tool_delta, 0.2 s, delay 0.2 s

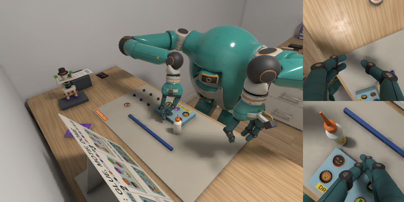R 55 515 596, -10 94 -33, -99 -5 14, 0, tips 0 26 138, 12 24 156, -12 26 156. L 259 440 390, 0 100 0, -97 0 -25, 34, tips 0 26 146, 12 -25 147, -12 -25 147. Base. Camera 557, -3 59 81, 100 5 0

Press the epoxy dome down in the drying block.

R497497499500500500500t500507494i500494499m500493499 L500500500500500500501t500500500i500500500m500501500
